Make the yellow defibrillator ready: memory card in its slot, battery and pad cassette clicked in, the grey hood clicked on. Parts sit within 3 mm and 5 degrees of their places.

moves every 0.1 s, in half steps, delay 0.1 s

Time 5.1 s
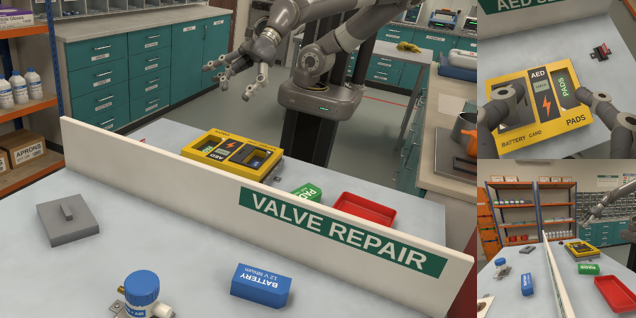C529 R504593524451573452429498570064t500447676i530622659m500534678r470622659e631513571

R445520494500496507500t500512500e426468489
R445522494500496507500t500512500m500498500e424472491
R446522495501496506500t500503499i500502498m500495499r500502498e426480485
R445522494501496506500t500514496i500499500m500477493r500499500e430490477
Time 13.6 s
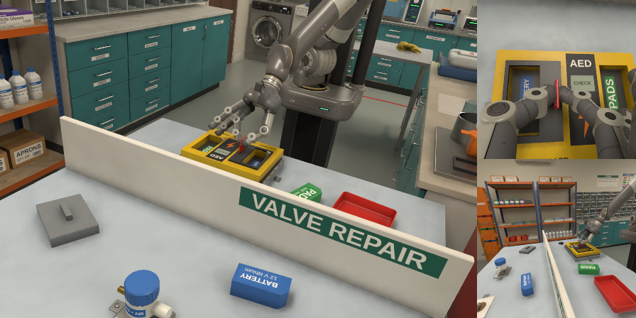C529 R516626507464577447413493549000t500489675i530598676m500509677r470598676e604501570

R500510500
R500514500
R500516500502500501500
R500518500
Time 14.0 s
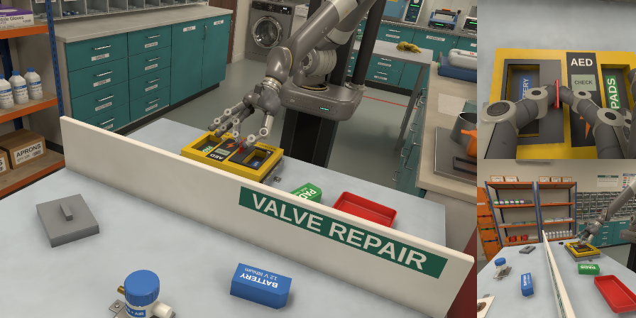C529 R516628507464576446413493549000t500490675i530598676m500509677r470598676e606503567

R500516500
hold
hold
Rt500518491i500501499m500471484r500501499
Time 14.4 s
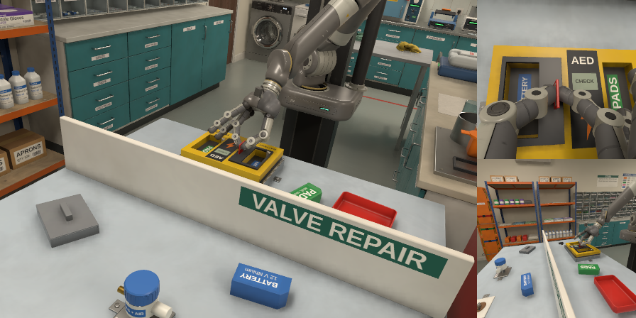C529 R516629507463576447413492549000t500490675i530598676m500509677r470598676e607505564

R500504500t500509497m500485494
R500500500t500499500i500500501m500499500r500500501
Rt500498500i500500501m500501500r500500501
R498500499t500497500i500499501m500502500r500499501
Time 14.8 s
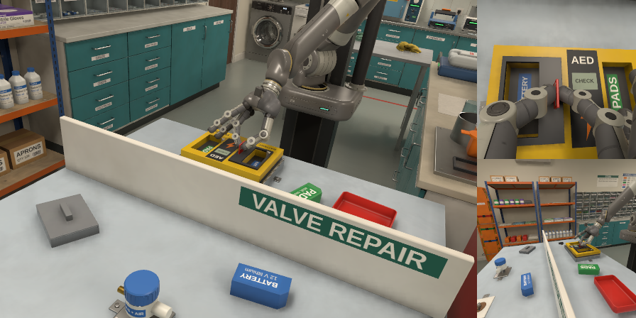C529 R516629507463576447413492549000t500488676i530600675m500511678r470600675e607505565

R498490499t500497499m500503499
R500480500498498499500t500495500i500508495m500505500r500508495
R500474503497496498500t500495500i500521486m500505500r500521486
R500478503i500521486r500521486
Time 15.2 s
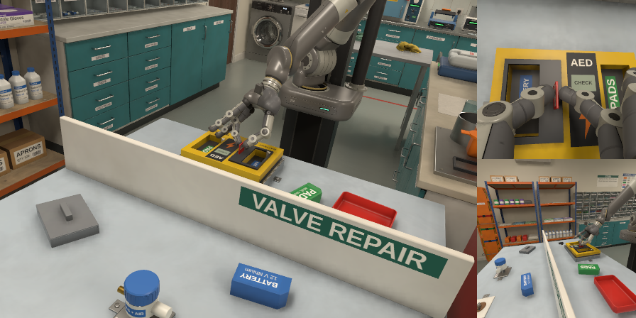C529 R516626507464576446413493548007t500484675i530598676m500514678r470598676e605503568

R500486500500498497500
Ri500517486r500517486
R497500500500500500500i500515488r500515488
hold
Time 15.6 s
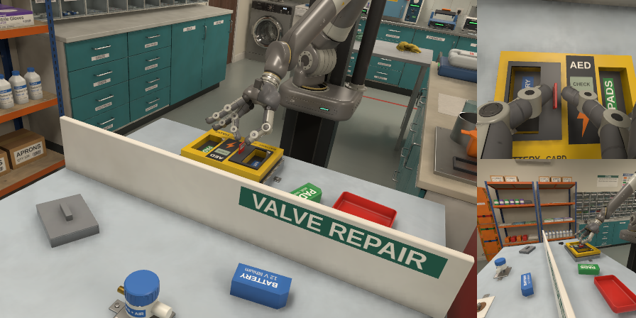C529 R516624507466577445412495547012t500481675i530612668m500517678r470612668e602499573

Ri500507494r500507494
Rt500503500i500504497m500496500r500504497
Rt500504500m500495500
hold
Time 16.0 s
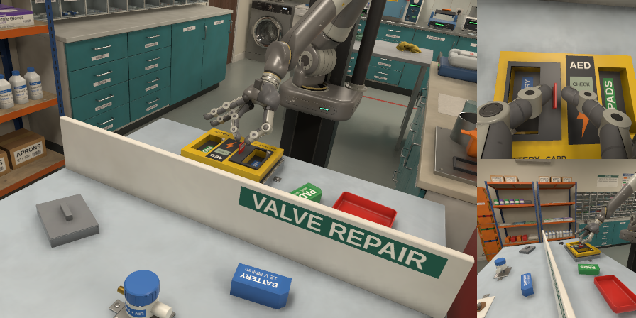C529 R516624507466576445412494547010t500482675i530624657m500516678r470624657e602499573

Rt500504500m500495500
Rt500504500m500495500
Rt500504500m500495500
R500502500t500504501m500496500
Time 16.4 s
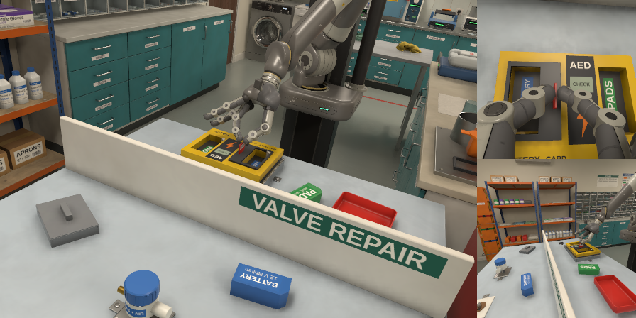C529 R516624507466576445412494547000t500487675i530624658m500510678r470624658e602499573

R502508501t500504501
R502516501t500505498i500499500m500491496r500499500
R500520500t500507497i500494505m500487495r500494505
R500522500t500504497i500492506m500490496r500492506
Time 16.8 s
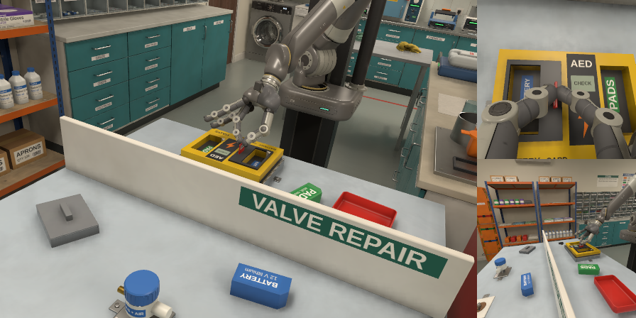C529 R516626507466576445412495547000t500490676i530622660m500508678r470622660e603501570

R500526500i500497502m500492497r500497502
R500528500i500502498r500502498
R502528501i500506495r500506495
R500526500
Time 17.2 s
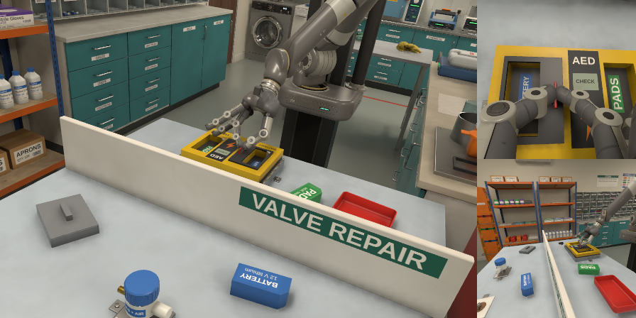C529 R516629508466576445412495547000t500489675i530612668m500507678r470612668e605504564

R500520500
hold
Rt500506499i500506495m500490497r500506495
Rt500507498i500505496m500489496r500505496
R502514501t500505499i500504497m500491497r500504497
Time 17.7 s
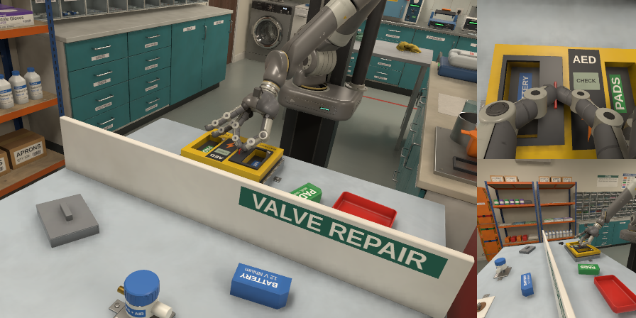C529 R516630507466576444412495547000t500489675i530614666m500507677r470614666e606506562

R502496501t500502499i500501499m500497499r500501499e489484522
R501474498t500499500i500499500m500501500r500499500e480466550
R499460494t500497500m500502500e481462558
R499458492t500492500i500505497m500509500r500505497
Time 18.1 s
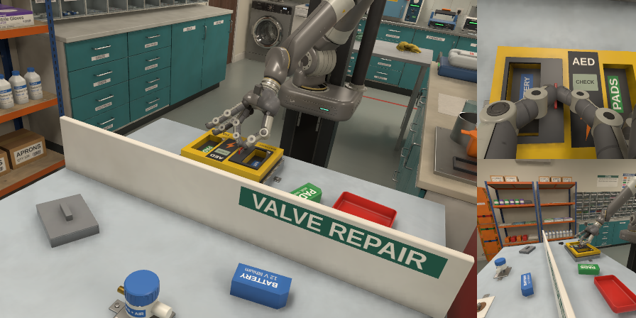C529 R517628507466576445412494547000t500490675i530612667m500507677r470612667e604502567

R500476493t500484500i500511492m500516500r500511492
R500492497t500477500i500509493m500523500r500509493
Rt500472501m500528501
Rt500470501i500507494m500529501r500507494
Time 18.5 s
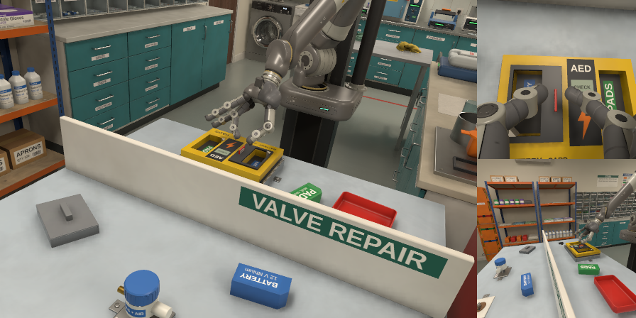C529 R517622506466576445412494547021t500477675i530617664m500521678r470617664e601498575

Rt500469500i500507494m500529500r500507494
Rt500469500m500529500
Rt500470499i500503497m500529499r500503497
Rm500521499 B507500500
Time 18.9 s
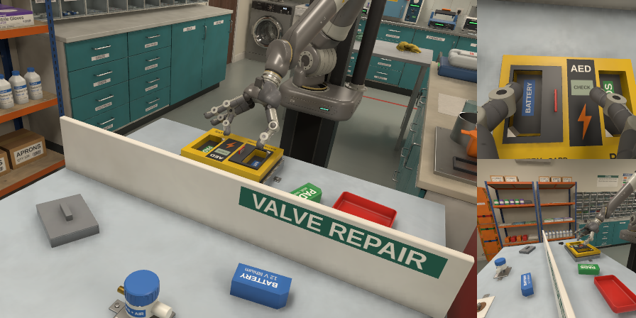C529 R517622506466576445412494547098t500439677i530623658m500560679r470623658e601498575

Rt500487499 B520500500
B535500500
R498504496500498500500t500497500 B547500500
Rm500501500 B553500500
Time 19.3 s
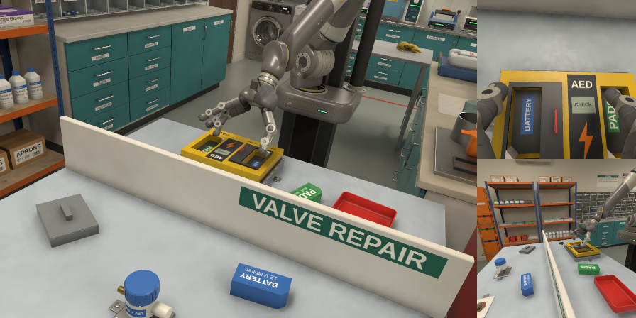C529 R512622496466576445412494547129t500423676i530624657m500576678r470624657e597498568

B554500500
R500500500 B549500500
B538500500
B523500500
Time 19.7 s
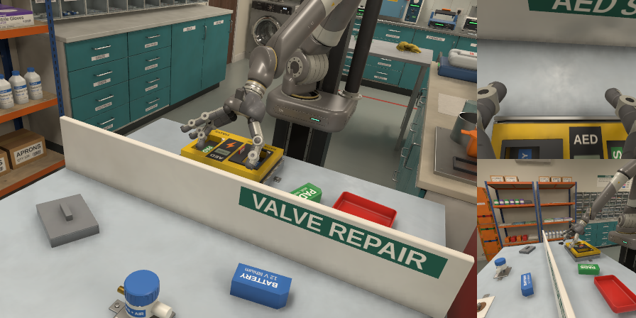C529 R503622478466576445412494546132t500421676i530624657m500577678r470624657e587498547

B509500500
hold
hold
hold
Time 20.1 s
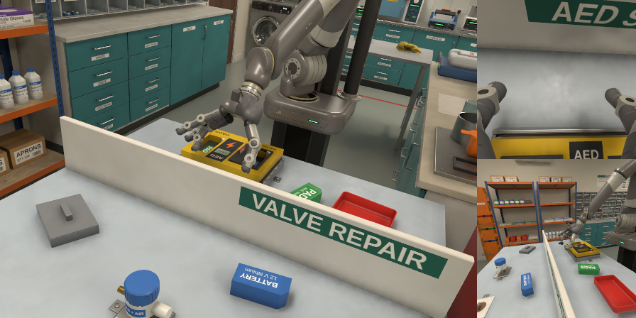C529 R501622473466576445412494546132t500421676i530624657m500577678r470624657e585498542

hold
hold
R509488472497496500500
R517472440496492502500
R524454421492490504500
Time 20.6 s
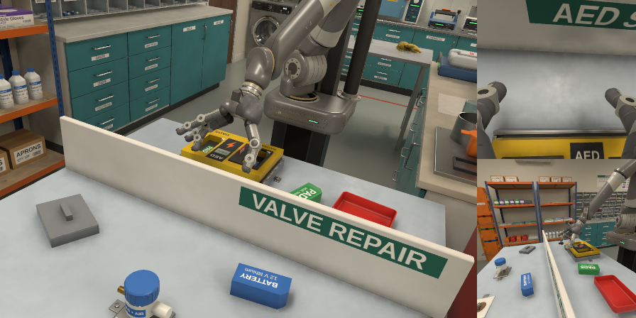C529 R501622472466576444411495546132t500421676i530624657m500577678r470625657e585498542

R529438414488488506500
R531432408488486506500
R529434404489486504500
R527444398493486502500
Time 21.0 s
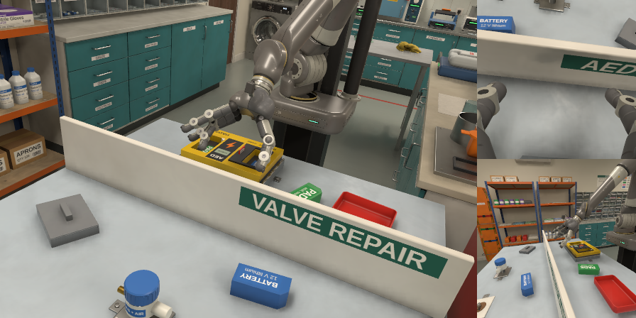C529 R508609452469570436408494538132t500421676i530624657m500577678r470625657e585496546

R529456392496488502500
R529476384500490500500
R529498384507492498500e533550412
R528520393512494494500e536562405
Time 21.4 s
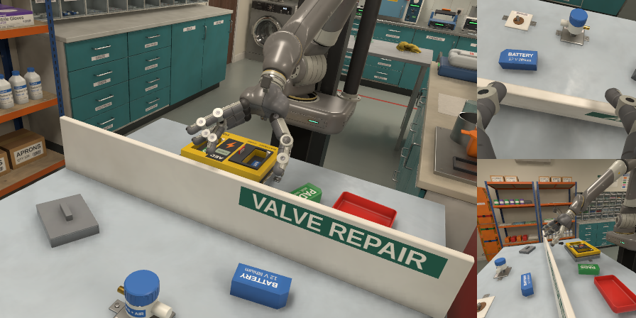C529 R514599428475568431405494529132t500421676i530625657m500577678r470625657e584499540

R526536405516498492500e517562410
R523546412521500488500e498564413
R524554415528500486500e483572410
R522560421530502487500e470576413
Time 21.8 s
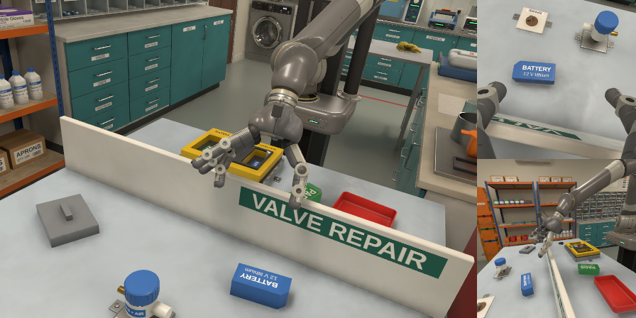C529 R521606406481578441404496526132t500421676i530625657m500577678r470625657e589513519

R515558434530504487500e466580419
R512552444528502489500
R513554450526502489500
R512562457522502491500
